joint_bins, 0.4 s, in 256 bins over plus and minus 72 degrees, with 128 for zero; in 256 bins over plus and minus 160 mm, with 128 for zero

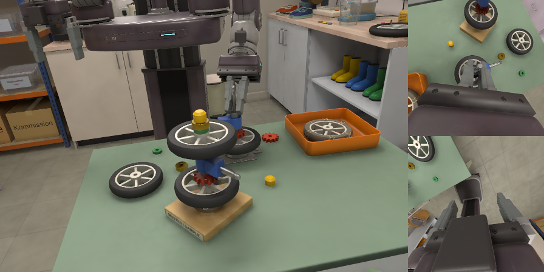R joints -6 5 21 121 0 33 7, 349 -156 261, 0 0 -100, 0 -100 0, 94. L joints 30 7 70 102 137 41 0, 393 267 126, 64 -14 -76, -23 -97 -1, 16. Torso joints 784. Camera 1057 308 394, -88 -16 -45, -13 99 -9

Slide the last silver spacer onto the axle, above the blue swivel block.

128 128 128 128 128 128 128 255 128 128 127 129 127 127 129 152 128
